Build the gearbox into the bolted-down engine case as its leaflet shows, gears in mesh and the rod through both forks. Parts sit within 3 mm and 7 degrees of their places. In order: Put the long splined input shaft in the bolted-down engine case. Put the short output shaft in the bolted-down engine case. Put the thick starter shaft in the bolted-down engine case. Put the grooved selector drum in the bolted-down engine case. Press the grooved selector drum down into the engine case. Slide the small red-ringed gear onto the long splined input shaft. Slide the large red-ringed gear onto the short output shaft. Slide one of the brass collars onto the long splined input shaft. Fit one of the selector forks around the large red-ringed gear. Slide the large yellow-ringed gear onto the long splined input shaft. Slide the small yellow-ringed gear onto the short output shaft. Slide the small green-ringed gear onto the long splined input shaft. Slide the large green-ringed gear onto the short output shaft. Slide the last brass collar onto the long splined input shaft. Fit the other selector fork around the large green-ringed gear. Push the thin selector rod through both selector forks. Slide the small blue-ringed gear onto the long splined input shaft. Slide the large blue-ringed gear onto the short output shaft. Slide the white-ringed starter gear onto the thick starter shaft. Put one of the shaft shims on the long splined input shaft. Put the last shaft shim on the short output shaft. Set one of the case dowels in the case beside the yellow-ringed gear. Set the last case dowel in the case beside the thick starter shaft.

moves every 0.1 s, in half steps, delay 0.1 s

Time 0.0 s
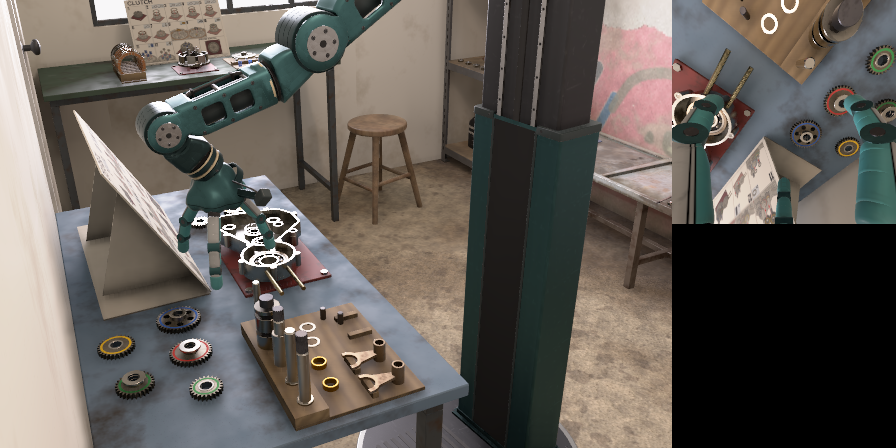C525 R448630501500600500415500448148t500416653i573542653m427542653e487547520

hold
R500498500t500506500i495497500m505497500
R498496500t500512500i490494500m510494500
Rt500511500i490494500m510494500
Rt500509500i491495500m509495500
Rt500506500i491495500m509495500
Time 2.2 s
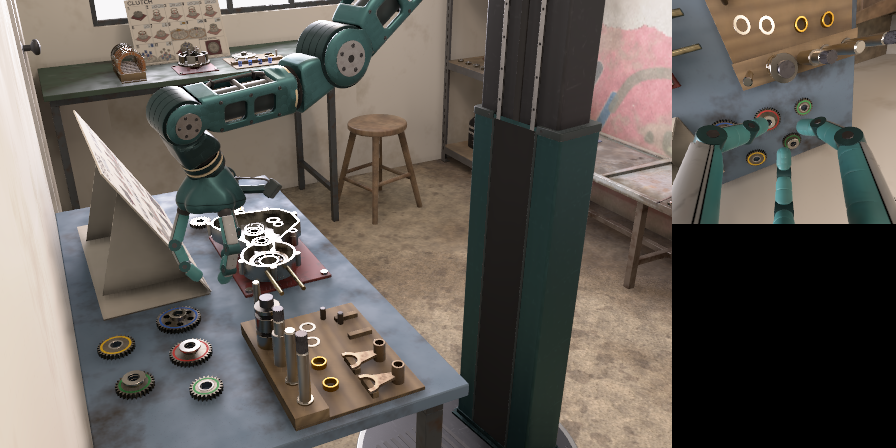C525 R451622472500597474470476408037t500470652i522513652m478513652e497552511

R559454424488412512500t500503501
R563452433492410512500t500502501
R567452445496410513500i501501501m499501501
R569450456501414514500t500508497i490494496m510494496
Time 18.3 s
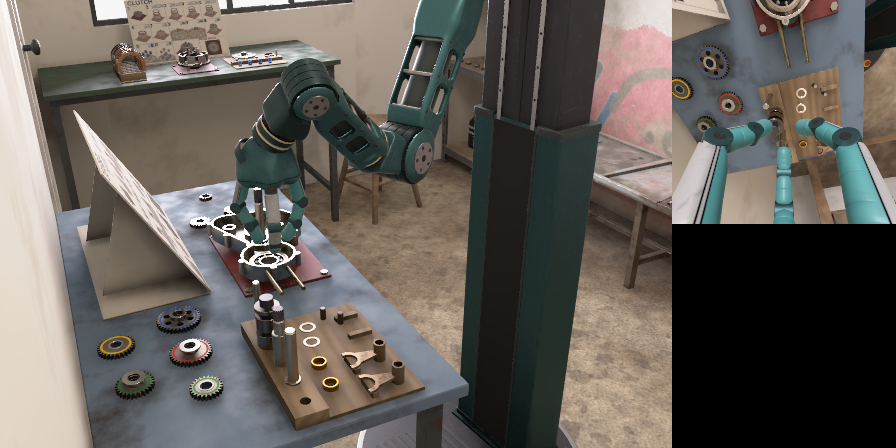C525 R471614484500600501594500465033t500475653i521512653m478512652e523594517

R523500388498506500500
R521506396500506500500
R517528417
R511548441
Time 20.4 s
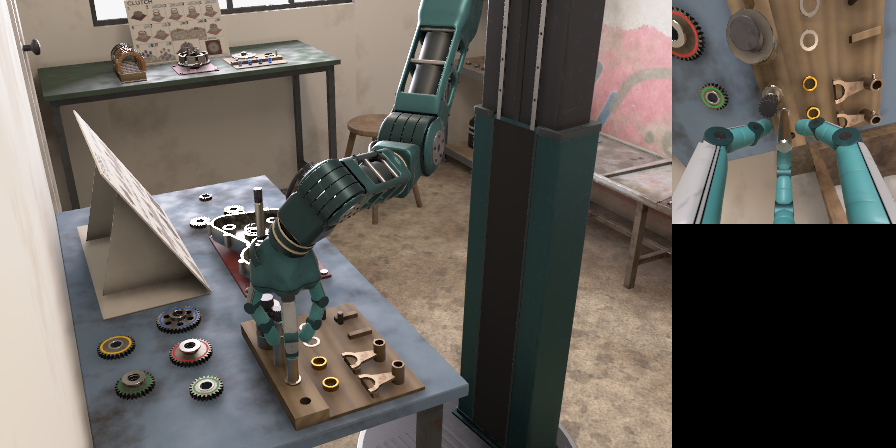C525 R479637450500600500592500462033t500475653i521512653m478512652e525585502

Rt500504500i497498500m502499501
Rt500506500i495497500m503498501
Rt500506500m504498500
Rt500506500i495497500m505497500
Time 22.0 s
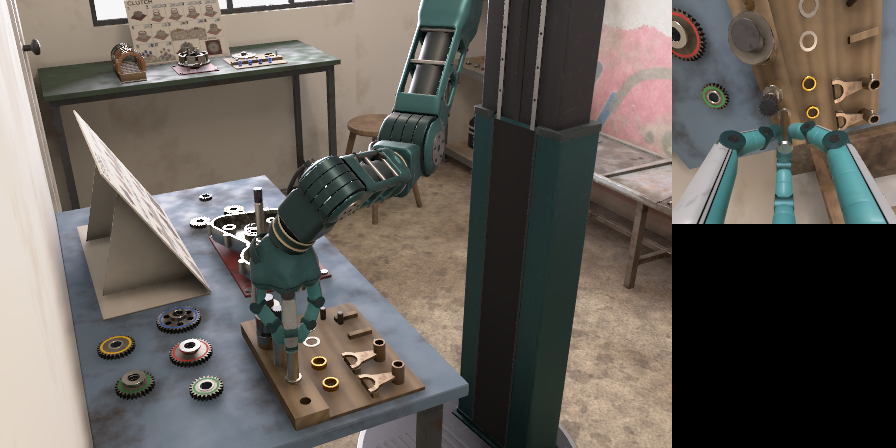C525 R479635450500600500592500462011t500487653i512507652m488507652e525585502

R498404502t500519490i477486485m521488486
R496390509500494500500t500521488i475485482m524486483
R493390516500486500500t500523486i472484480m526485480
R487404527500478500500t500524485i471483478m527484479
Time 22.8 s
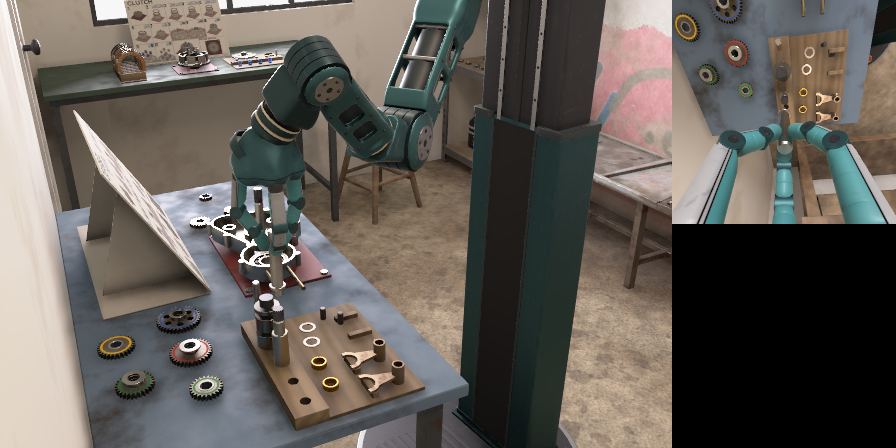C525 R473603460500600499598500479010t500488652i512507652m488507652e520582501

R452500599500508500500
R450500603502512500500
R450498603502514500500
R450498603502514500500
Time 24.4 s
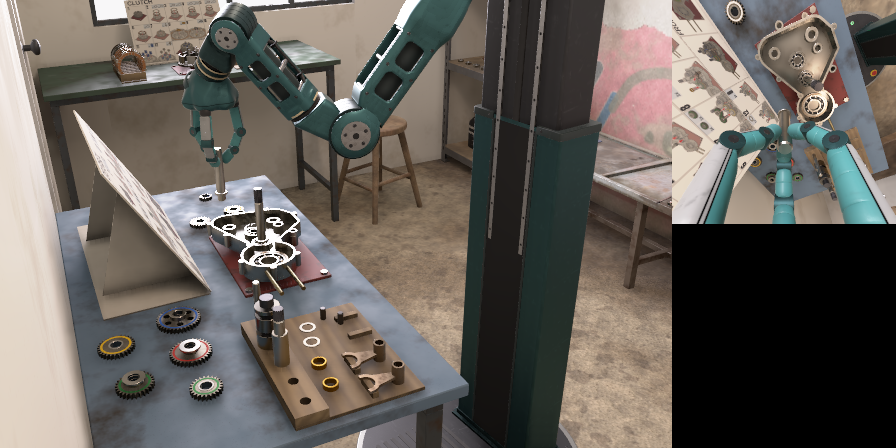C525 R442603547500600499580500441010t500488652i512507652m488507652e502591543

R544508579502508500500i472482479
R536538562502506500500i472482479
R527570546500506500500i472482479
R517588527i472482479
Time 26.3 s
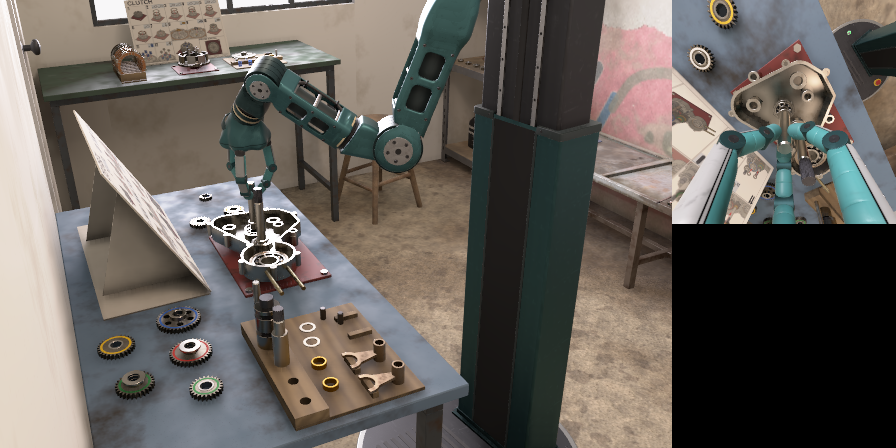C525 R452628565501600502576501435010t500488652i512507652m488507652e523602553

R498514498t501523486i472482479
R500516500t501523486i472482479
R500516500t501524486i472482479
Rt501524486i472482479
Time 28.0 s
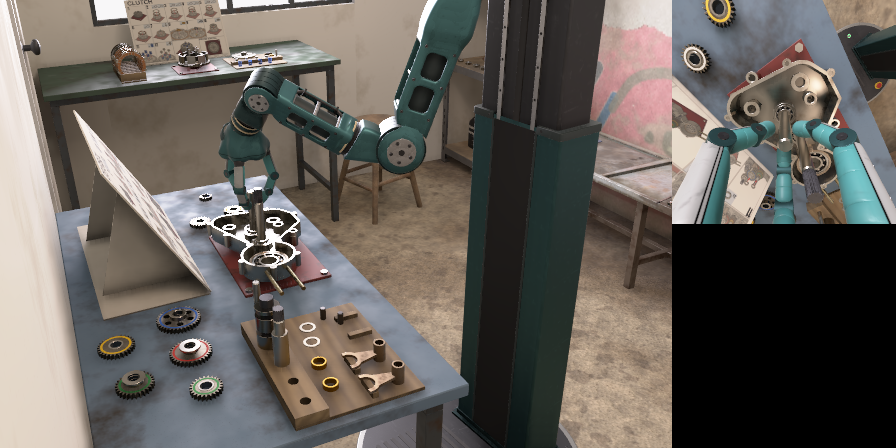C525 R452633565501600504576502435029t500477653i520511652m480511652e525602552

Rt500499500
hold
R500496500
R500482500
R502462498
R504438487
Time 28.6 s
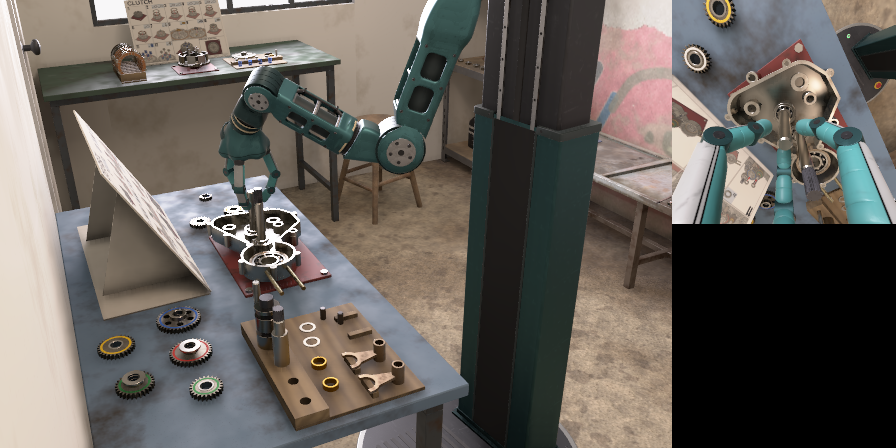C525 R452631565501600504576502435033t500475653i522513652m479512653e524602552

R507422470
R511428439500496498500
R518446411500494498500
R523466394498494498500
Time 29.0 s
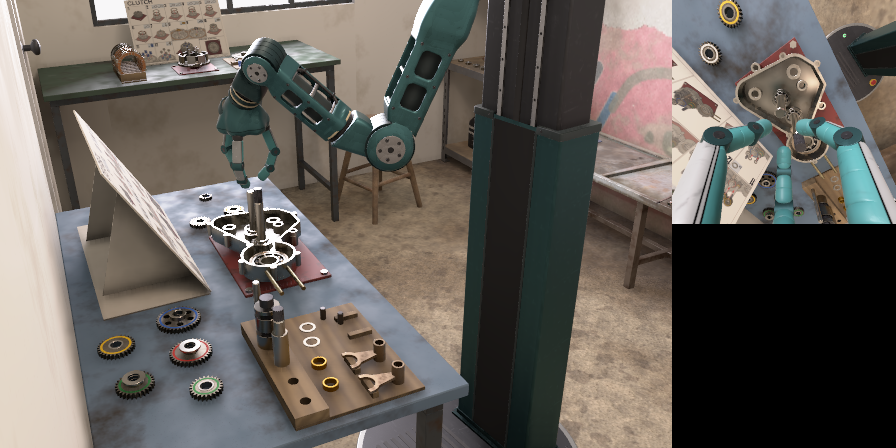C525 R453619561501600504576502435033t500475653i522513652m479512653e518600550

R523478388498494500500
R523490388498492498500
R523496388498488498500
R523500388498478498500
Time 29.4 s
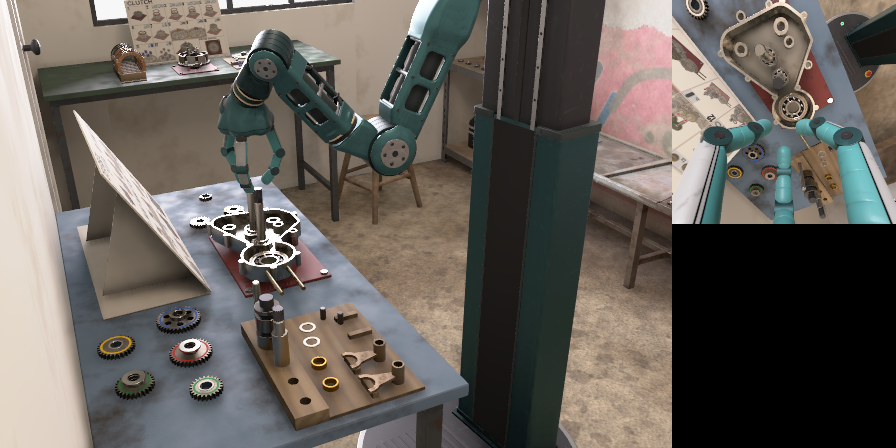C525 R458612536501600504580502440033t500475653i522513652m479512653e518599540

R523500386498470500500
R523500386498472500500
R523500388496478501500
R523500388496484501500
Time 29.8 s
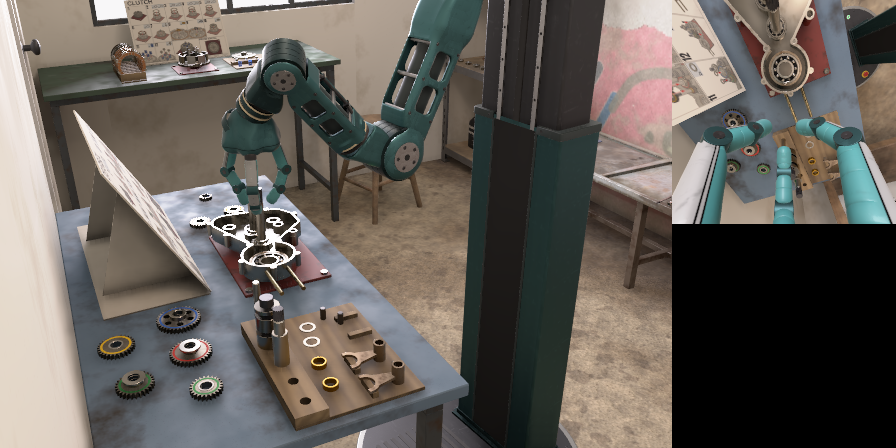C525 R463612513500600503589501455033t500475653i522513652m479512653e520598531

R523500388498486498500
R523500386498490498500
R523502386496494501500
R523510388496500501500
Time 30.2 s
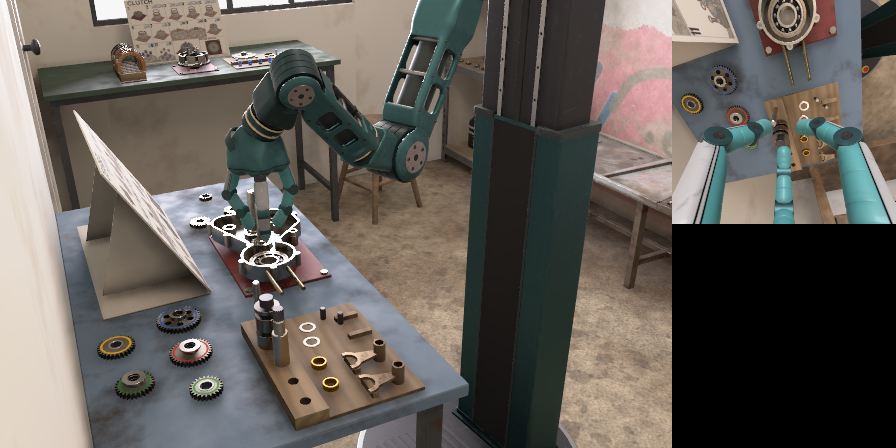C525 R468612489500600502593500464033t500475653i522513652m479512653e520594520

R522520392498508500500
R519532407498518500500
R514542426498524500500
R509544453498518498500
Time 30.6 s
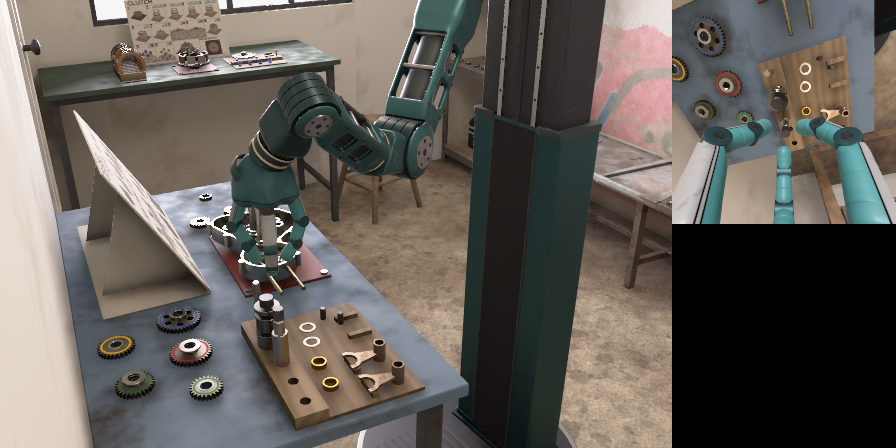C525 R472616467500600501591501459033t500475653i522513652m479512653e521588508

R504536477
R501524494498502500500
R500514500
hold
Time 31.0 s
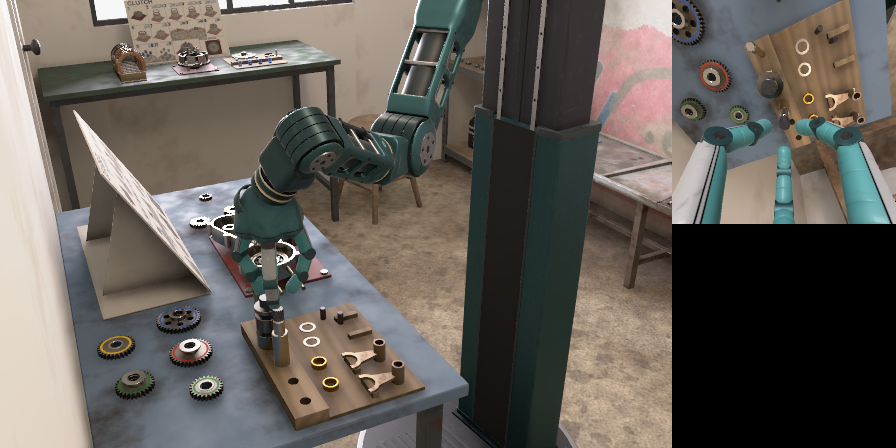C525 R474624461501600501588500452033t500475653i522513652m479512653e522586505

hold
R500500500
hold
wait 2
R502514500
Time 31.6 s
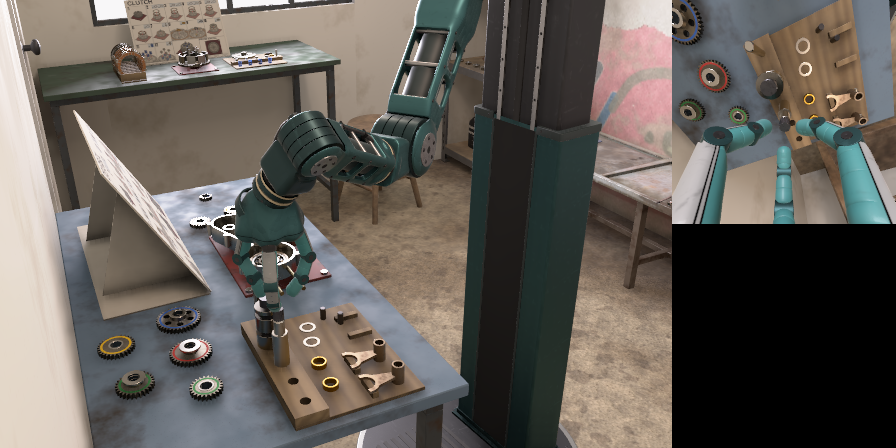C525 R474625461500600500588500452033t500475653i522513652m479512653e522587506

R502528500498500500500
R502540500
R500540500
R500534502
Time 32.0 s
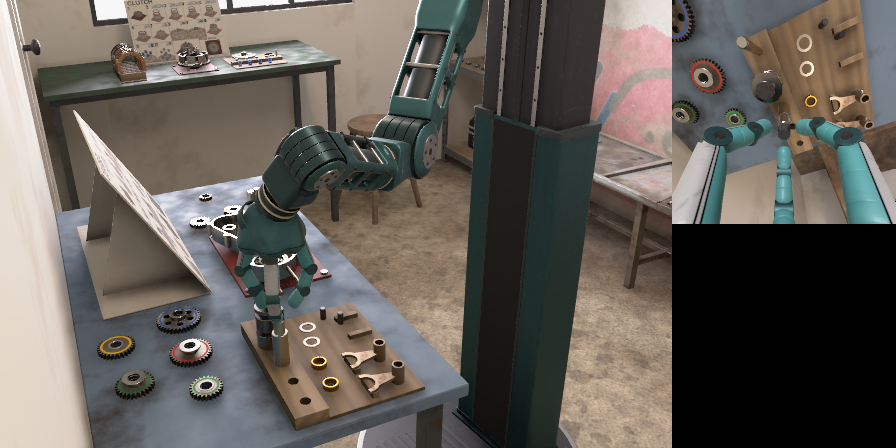C525 R474631461500600500588500452033t500475653i522513652m479512653e523588507

R500524502
R500512500
hold
R500500500
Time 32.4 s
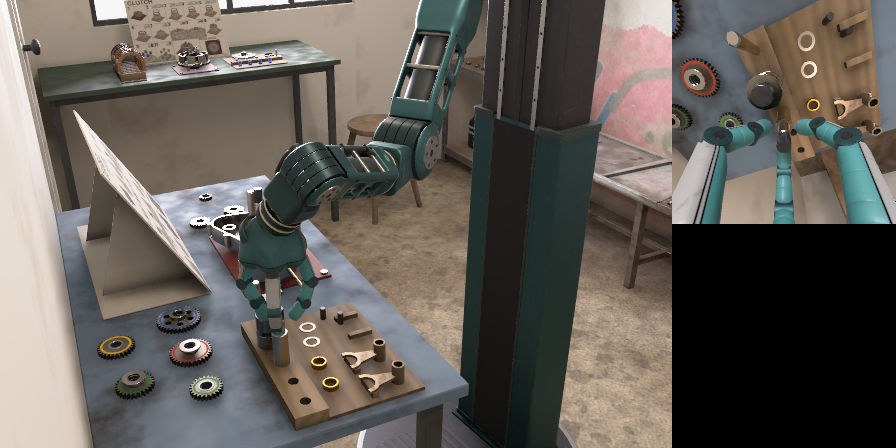C525 R474635461500600499588500452033t500475653i522513652m479512653e523589508

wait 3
Rt500505500i496498500m505497500
hold
Rt500505500i496498500m505497500
Rt500505500i496498500m505497500
Rt500505500i496498500m505497500
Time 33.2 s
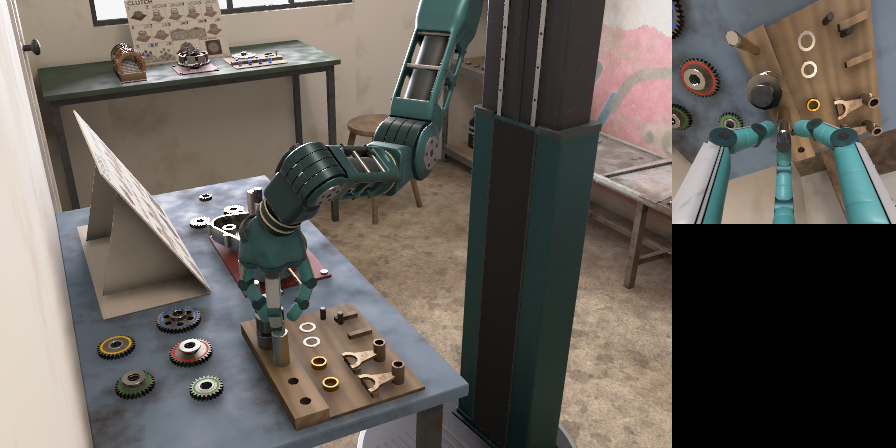C525 R474635461500600499588500452024t500480653i518511652m483510653e523589508

Rt500505500i496498500m505497500
Rt500505500i496498500m505497499
Rt500501500i496498500m501499499
Rt500500499i496497500
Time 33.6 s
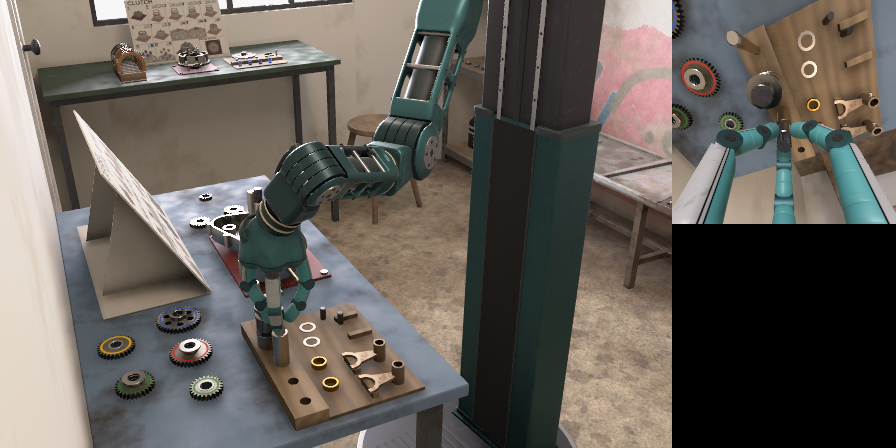C525 R474635461500600499588500452014t500485653i514508652m487507654e523589508

Rt500510495i490494494m513493493
Rt500517491i482490488m522487487
Rt500519491i481489487m523486485
R500490500
R500474500t500517491
R500446502500498500500t500518490i480488486m523486484
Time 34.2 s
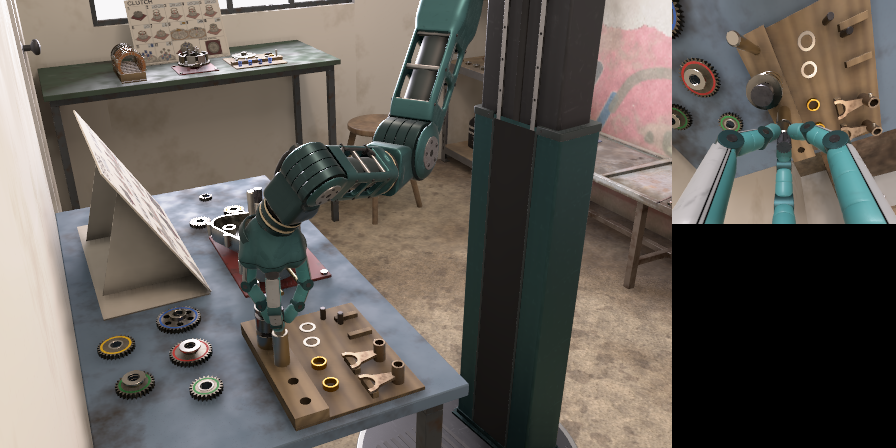C525 R474635461500600500588500452011t500487652i512507652m488507653e523589508

R501418504500494500500t500517491i481489488m522487486
R500406512500484500500t500519489i479488485m524485483
R500416520500472500500t500521487i476486482m527484480
R502432530502464500500t500523486i474485480m529483478
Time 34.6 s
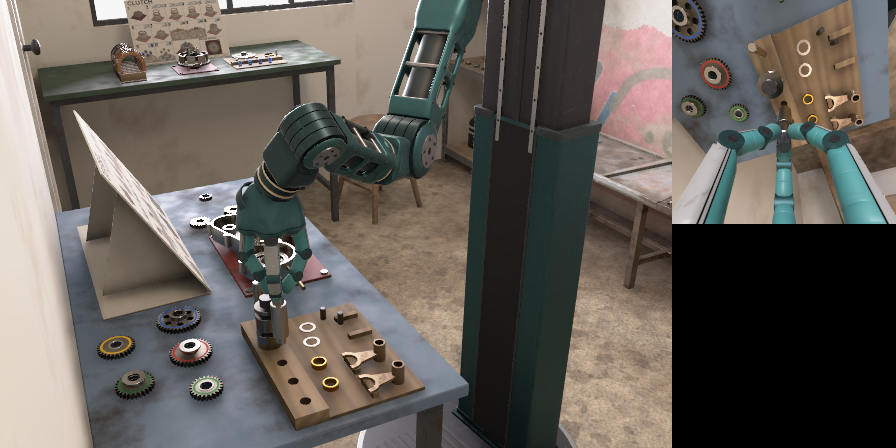C525 R474623461500600499589500455010t500487652i512507652m488507653e522587506

R504444542502462500500
R504456552500464500500
R503472557500470500500
R504486552502478500500
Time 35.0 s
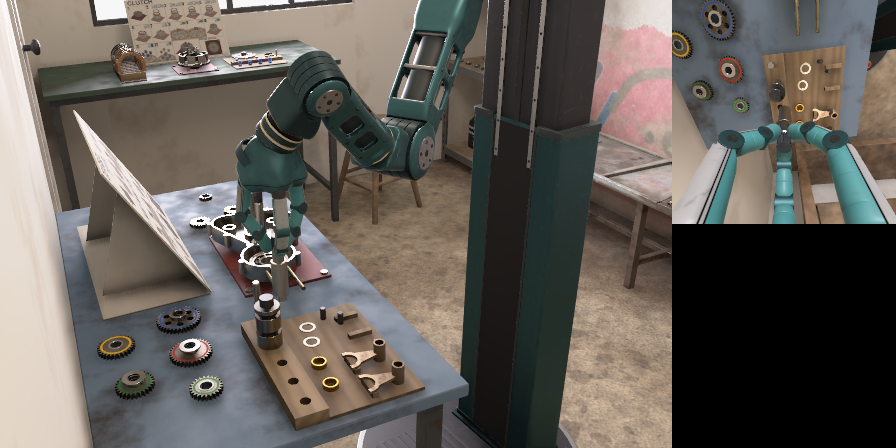C525 R475608470500600499598500481010t500487652i512507652m488507653e522590510

R502494542502486500500
R500498551500492500500
R493500573500494500500
R486498596
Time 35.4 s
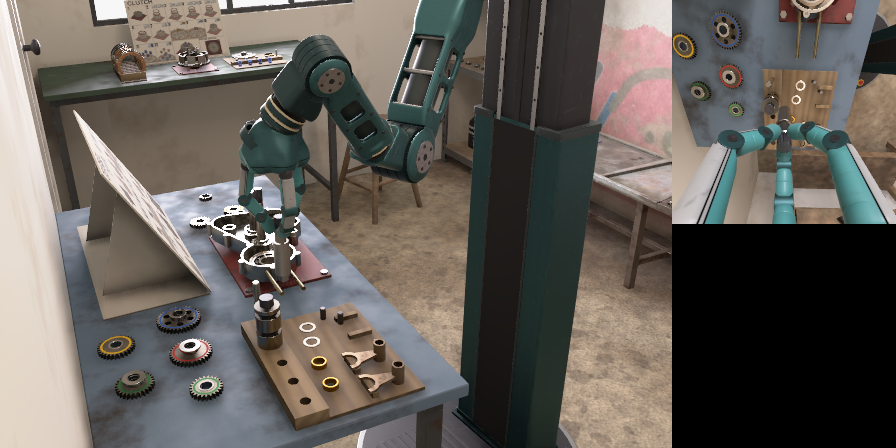C525 R475607480500600500600500493010t500487652i512507652m488507653e523594517

R476498610
R470498612502504500500
R463500607502510500500
R463498595500518500500
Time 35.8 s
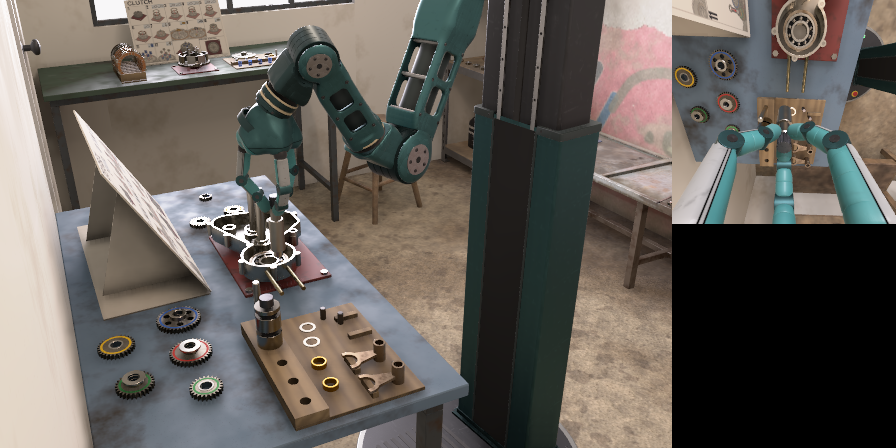C525 R471607498500600500600500494010t500487652i512507652m488507653e522598528

R466498580500524500500
R469498571502528500500
R467498573502530500500
R465498574500530502500
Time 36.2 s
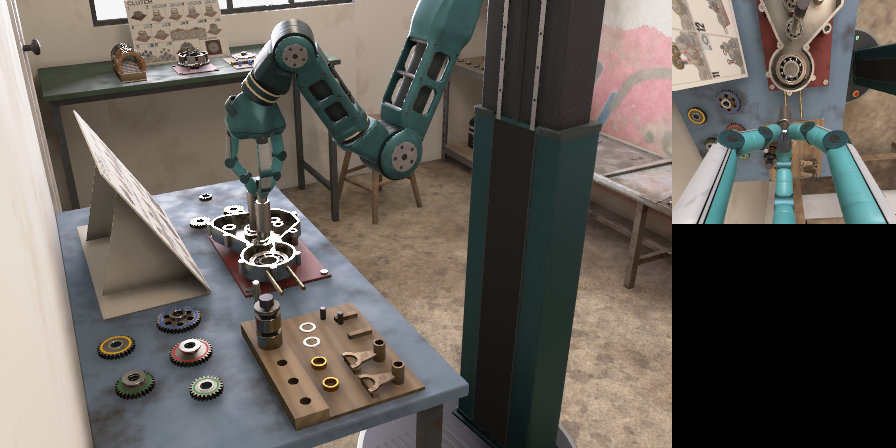C525 R463607519500600500598500478010t500487652i512507652m488507653e519598535

R466498569500530502500
R467498571502526500500
R461500585502518500500i473485480m529482478
R455506596500510500500
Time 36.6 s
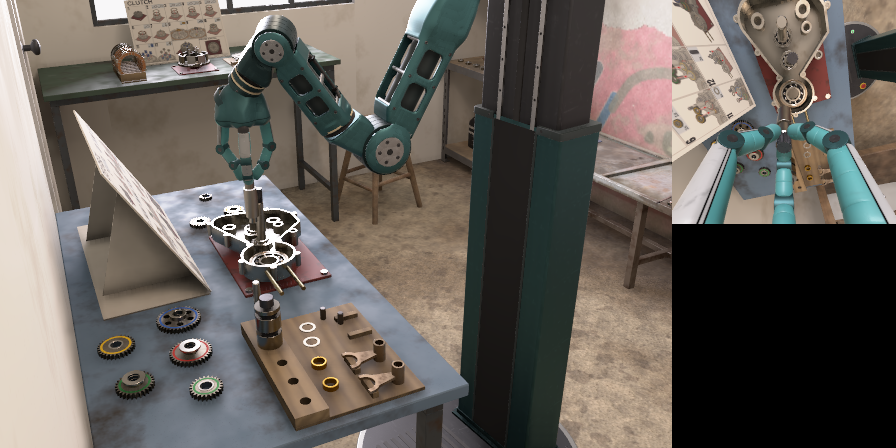C525 R456607534500600500591500458010t500487652i512507652m488507653e514597540

R452512603500506502500i473485480m529482478
R453520605i473485480m529482478
R454530602i473486480m529482478
R460542589i473486480m529482478
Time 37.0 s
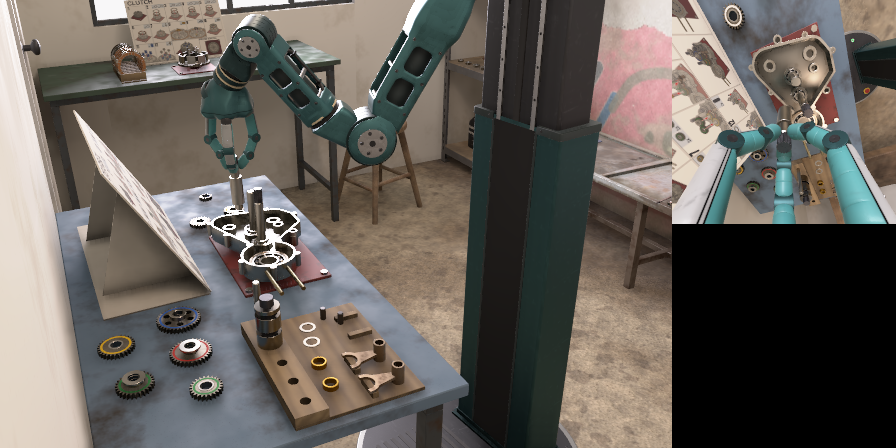C525 R446610555500600500588500453010t500487652i512507652m489507653e510596550

R468556569502502502500i473486480m529482478
R480558545i473486480m529482478
R490548522i473486480m528482478
R495532507500500502500i473486480m528482478
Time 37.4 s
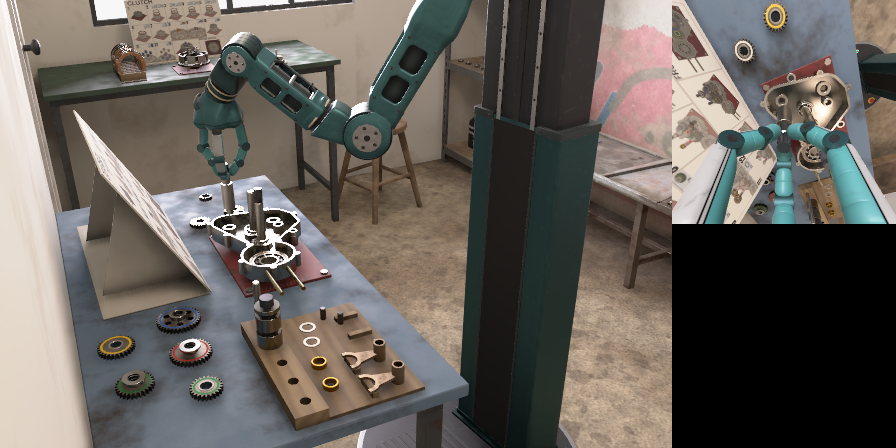C525 R439620570501600500588500452010t500487652i512507652m489507653e511596556

R500520500t499522487i473486480m528482478
R500508500t499522487i473486480m528482478
Rt499522487i473486480m528482478
Rt499522487i473486480m528482478
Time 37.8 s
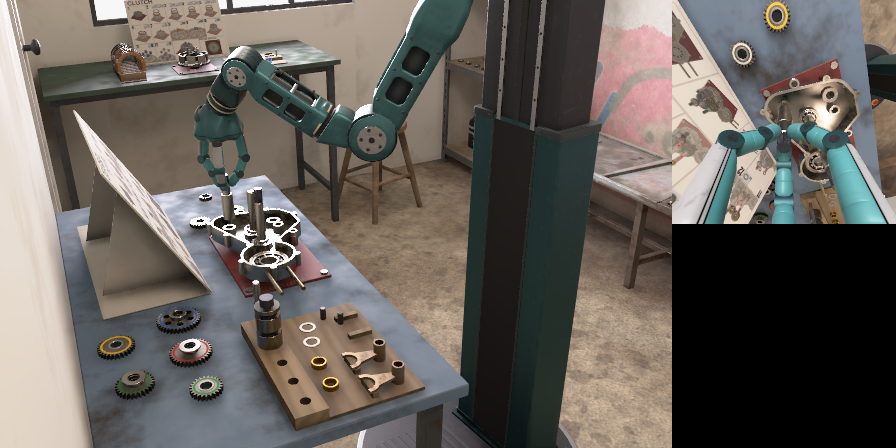C525 R439625571500600500588500452010t500487652i512507652m489507653e513597556

Rt499522487i473486480m528482478
Rt499522487i473486480m528482478
Rt499522487i473486480m528482478
Rt499522487i473486480m528482478
Rt499522487i473486480m528482478
Rt499522487i473486480m528482478
R502504500496500501500t499522487i473486480m528481478
R502510500494500503500t499522487i473486480m528481478
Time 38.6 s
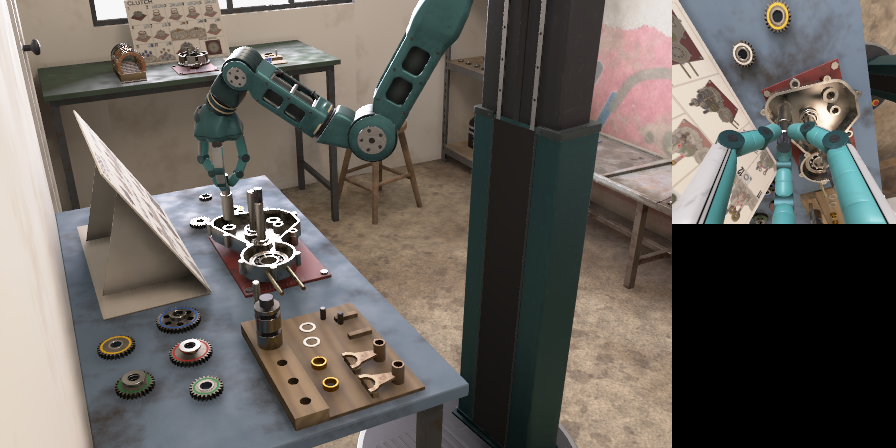C525 R439625571500600500588500452010t500487652i512507652m489507653e513597556

R502514500t499522487i473486480m528481478
R500514500t499522487i473486480m528481478
R500514500t499522487i473486480m528481478
R500514500t499522487i473486480m528481478
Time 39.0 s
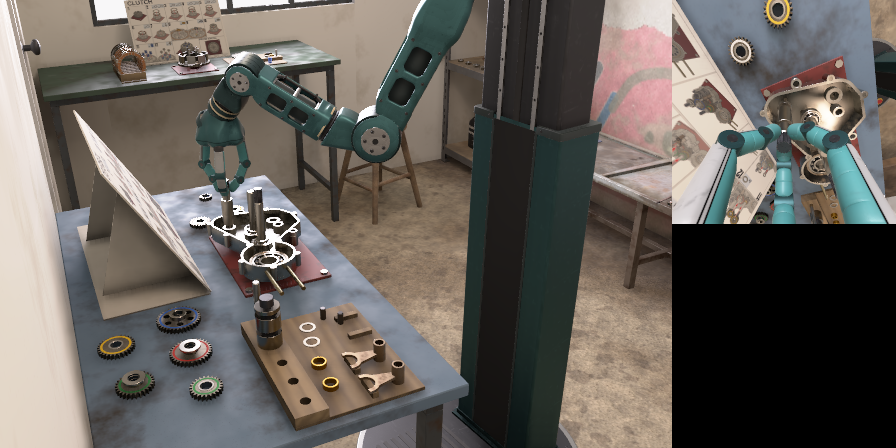C525 R439629571499600498588500452010t500487652i512507652m489507653e515598556

R500508500t499522487i473486480m528481478
Rt499522487i473486480m528481478
Rt499522487i473486480m528481478
Rt499522487i473486480m528481478
Rt499522487i473486480m528481478
Rt499522487i473486480m528481478
R502500500t499522487i473486480m528481478
Rt499522487i473486480m528481478
Rt499522487i473486480m528481478
Rt499522487i473486480m528481478
